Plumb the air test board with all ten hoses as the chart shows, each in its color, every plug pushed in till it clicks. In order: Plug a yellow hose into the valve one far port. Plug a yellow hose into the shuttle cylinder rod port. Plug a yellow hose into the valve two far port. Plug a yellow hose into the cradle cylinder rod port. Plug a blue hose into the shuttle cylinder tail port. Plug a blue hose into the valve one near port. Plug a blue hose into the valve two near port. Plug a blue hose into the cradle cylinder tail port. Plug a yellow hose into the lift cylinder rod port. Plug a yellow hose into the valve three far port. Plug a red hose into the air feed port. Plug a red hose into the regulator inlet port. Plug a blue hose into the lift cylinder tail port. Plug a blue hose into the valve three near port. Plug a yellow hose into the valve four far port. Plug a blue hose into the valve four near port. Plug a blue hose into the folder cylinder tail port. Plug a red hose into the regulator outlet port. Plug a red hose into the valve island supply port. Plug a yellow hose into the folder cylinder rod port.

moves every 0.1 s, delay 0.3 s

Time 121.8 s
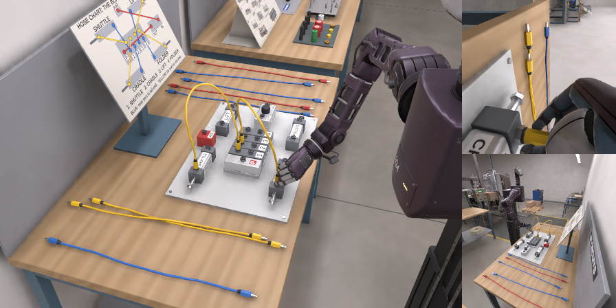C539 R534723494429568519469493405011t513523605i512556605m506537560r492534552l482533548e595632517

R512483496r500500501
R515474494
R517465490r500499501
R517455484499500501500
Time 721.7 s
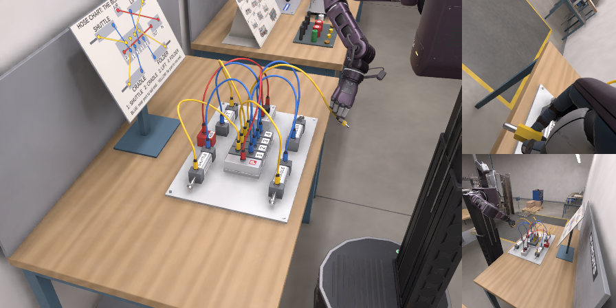C539 R582696534487599502463498407001t513530604i513550605m505538553r492536547l482535543e578625614

B501478518
B501484513
B501490508
hold
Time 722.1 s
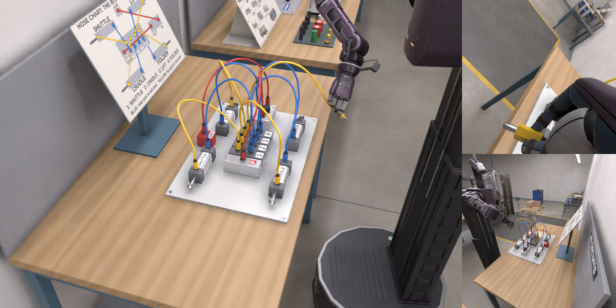C539 R582696542487599501471498404001t513530604i513550605m505538553r492536547l482535543e572625621

hold
hold
hold
hold
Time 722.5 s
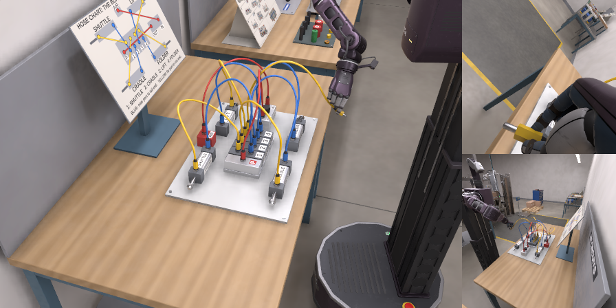C539 R582696544487599501473498404001t513530604i513550605m505538553r492536547l482535543e571625623

Rt504529485
hold
hold
hold
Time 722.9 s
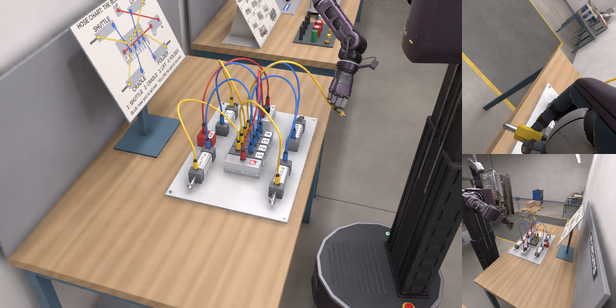C539 R582696544487599501472498404001t513530604i513550605m505538553r492536547l482535543e571624623

hold
hold
hold
R492497505499499501500e507497513
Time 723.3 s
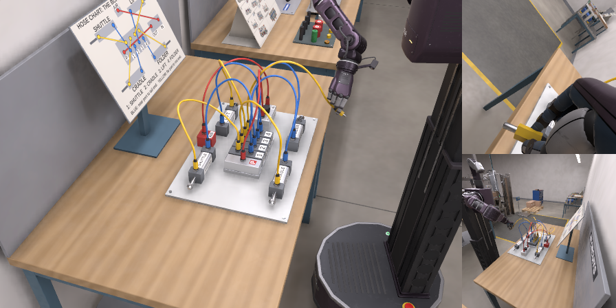C539 R582696544487599501472498404001t513530604i513550605m505538553r492536547l482535543e571624623

R483493511497499502500e515494526
R474492519492496505500
R471493524487493509500
R471495529485487514500
R474498531487483517500
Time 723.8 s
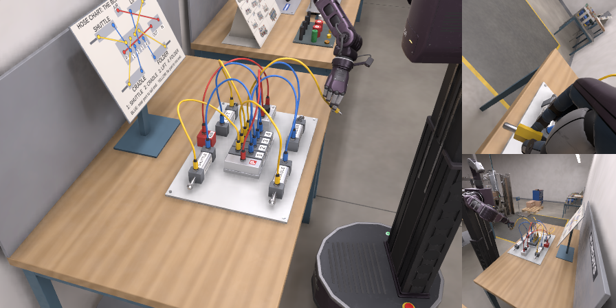C539 R576694548484599496475492404001t513530604i513550605m505538553r492536547l482535543e576622631

R481503530492479517500
R488507528498476516500
R495512525504475515500
R499516523508477515500
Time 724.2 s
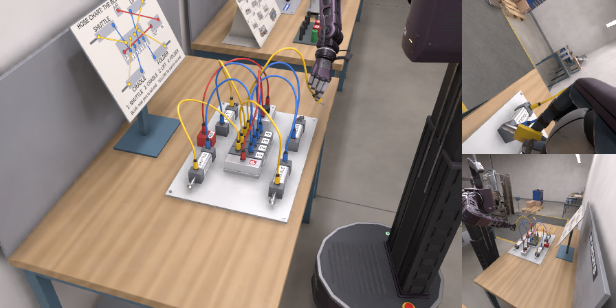C539 R565693560467591474501473404001t513530604i513550605m505538553r492536547l482535543e592622647

R500522521506482518500
R499528518501487520500
R495532513496493519500
R491531509493498516500
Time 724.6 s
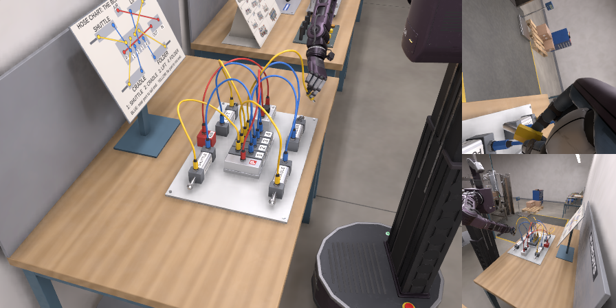C539 R563699570456584468536484408001t513530604i513550605m505538553r492536547l482535543e595621649

R489526504494501511500
R489519500496501506500
R493511498498501503500
R497504498
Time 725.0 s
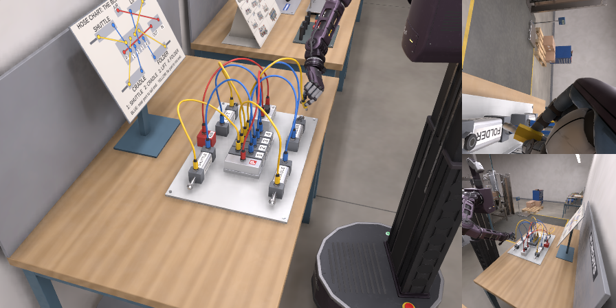C539 R560711574441570459545487412001t513530604i513550605m505538553r492536547l482535543e605639650

hold
hold
hold
hold
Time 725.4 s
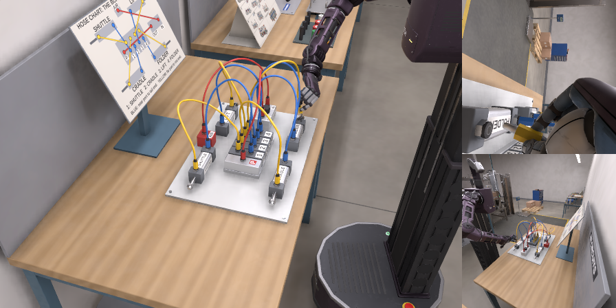C539 R558714574439568458545486412001t513530604i513550605m505538553r492536547l482535543e606642649

hold
R498505499503500502500
R495509499506500503500
R496508499
R498503499502500501500
hold
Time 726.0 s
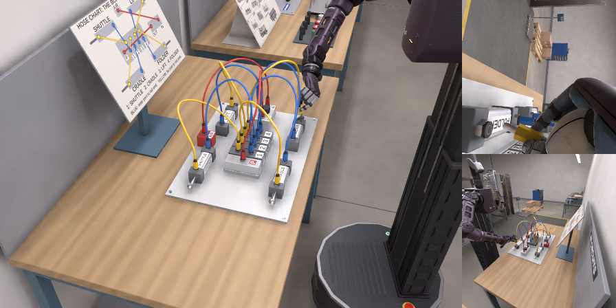C539 R558715574438568460545489411001t513530604i513550605m505538553r492536547l482535543e605643648

hold
hold
hold
hold
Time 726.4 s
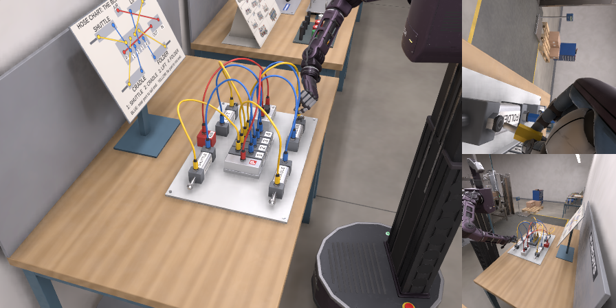C539 R557716574437568462545492411001t513530604i513550605m505538553r492536547l482535543e605643648

R500501499
R500503499
R501504500
R502504500
R502503500
R501502499
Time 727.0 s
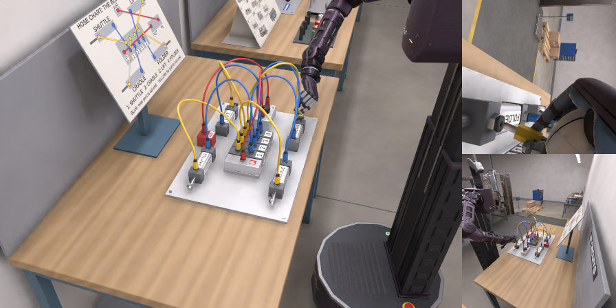C539 R556717574437568462545492411001t513530604i513550605m505538553r492536547l482535543e605644647

R502501500
R504501500
R505501501
R505502501
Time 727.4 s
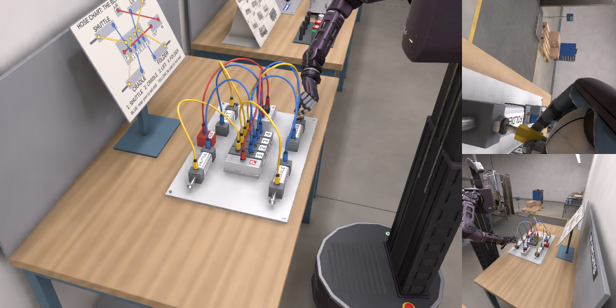C539 R557718574437568462545492411001t512530604i513550605m505538553r492536547l482535543e605644647

Rt507529485
Rt505529485i506471485
hold
hold
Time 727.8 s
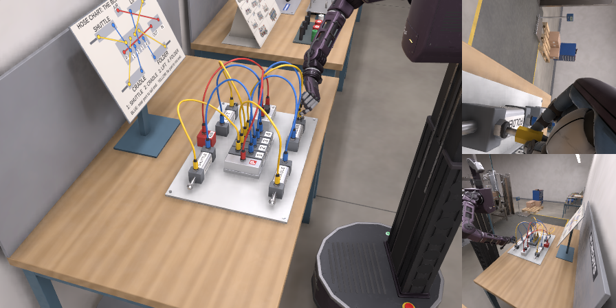C539 R558718575437568462545492411001t511530604i513550605m505538553r492536547l482535543e606644648

R502501502
R502502505
R502504504
R501507503
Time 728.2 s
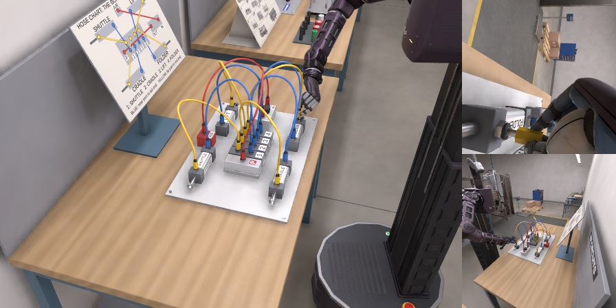C539 R559718575437568462545492411001t511530604i513550605m505538553r492536547l482535543e607644648

R501510502t506529485i507469483
R500511501
R501513501
R500514502
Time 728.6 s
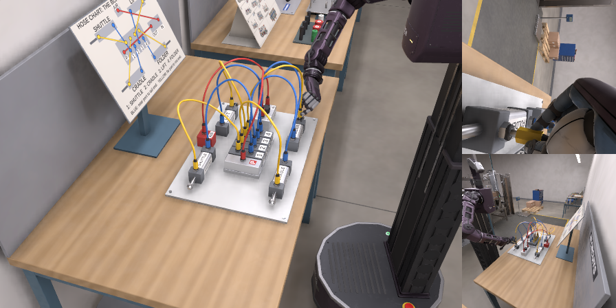C539 R559720576437567462545492411001t511531603i513551605m505538553r492536547l482535543e607645648

R499511502
R499508501
hold
hold
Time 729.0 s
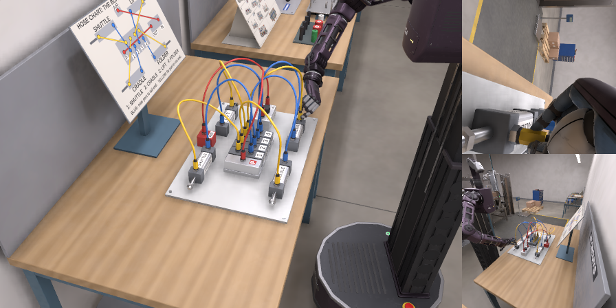C539 R560722576437567461545491411000t506532603i513551605m505538553r492536547l482535543e608648647

R500503500t510527487i506470484
R500500499t509517494i504479491m500499502r500500501l500500501
R500500498t507501500i501495498m500499504r500499503l500499503
R500500499t507491502i500504500m500499508r500499505l501498506
Rt507491501i500505500m500500507r500499504
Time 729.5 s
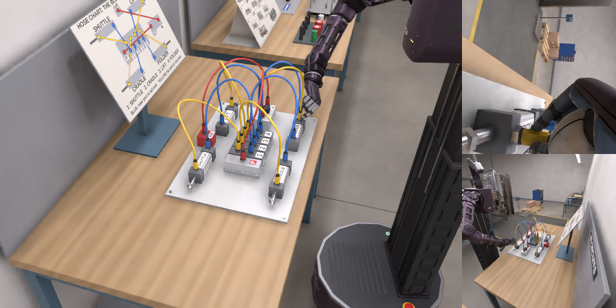C539 R560722576437567462545492411000t506532603i513551605m505538553r492536547l482535543e608647647

R501499499t505491501i500505500m500500505l500499505
R503495500t501496500r500500502
R506491502i499501500m500500502l500500503
R509487504t499501500i500499500r500500502l500500503
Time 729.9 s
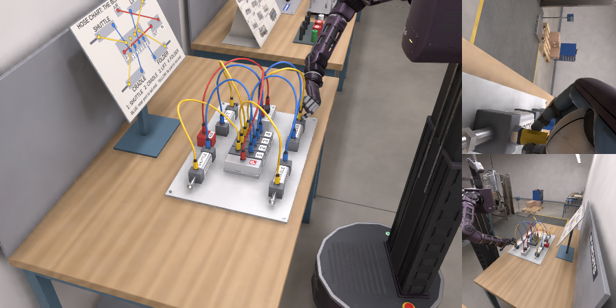C539 R560722576437568462545492411009t513524604i513555605m505536560r492534552l483533548e608647647

R512483505l500500501
R517481507i500499500r500500501l500500499
R523480508r500499501
R530477509
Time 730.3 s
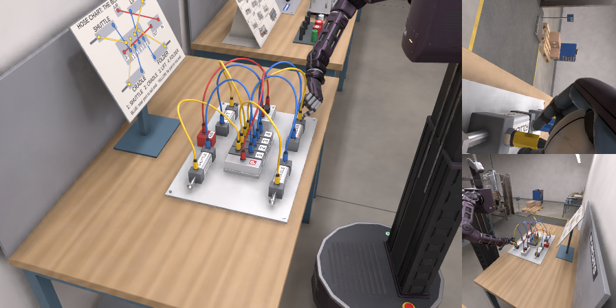C539 R562718577437568462545492411012t513522604i513557605m505536562r492534554l482533552e610643650

R535473510
R537471509
R538471509
R538472508
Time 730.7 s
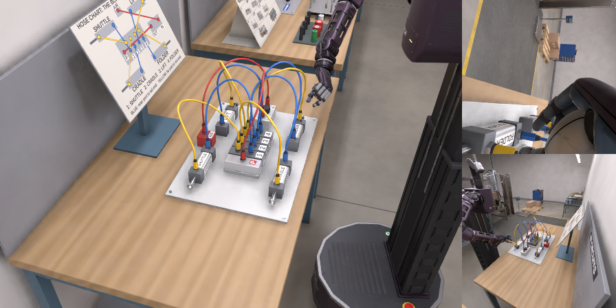C539 R572710581437568463545492411011t513522604i513556605m505536563r492534555l482533550e619634657

R538472507
R533475506
R527480505
R515488502
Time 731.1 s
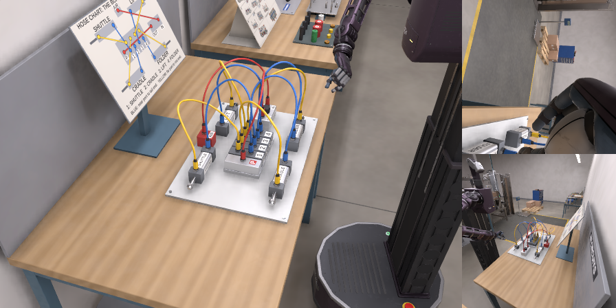C539 R588698585437568463545493411011t513522604i513556605m505536563r492533555l482533550e633622662

hold
hold
hold
hold
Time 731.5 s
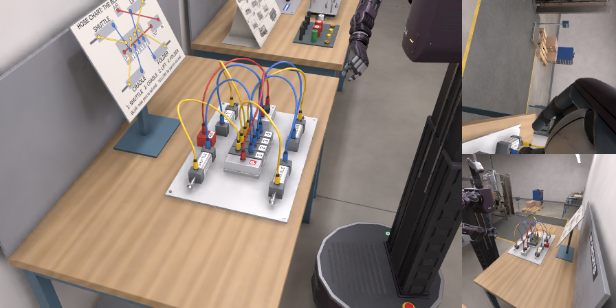C539 R597691587437568462545492411011t513522604i513556605m505536563r492533555l482533550e639615662

R500500499
hold
hold
hold
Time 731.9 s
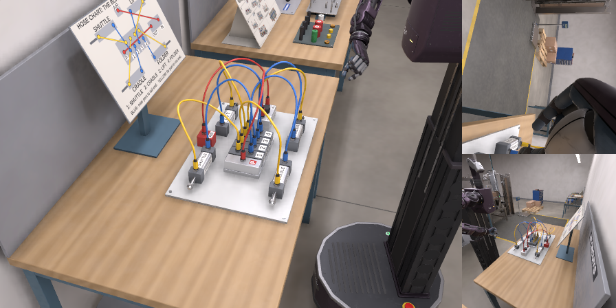C539 R597691587437568462545492411011t513522604i513556605m505536563r492533555l482533550e639615662

hold
hold
hold
hold
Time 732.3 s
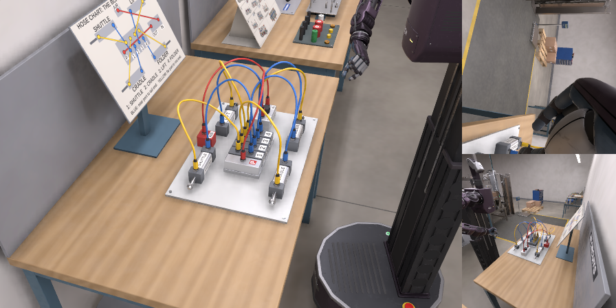C539 R597691587437568462545492411011t513522604i513556605m505536563r492533555l482533550e639615662

hold
hold
hold
hold
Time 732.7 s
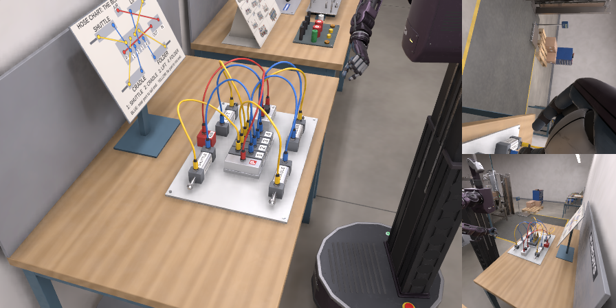C539 R597691587437568462545492411011t513522604i513556605m505536563r492533555l482533550e639615662

done
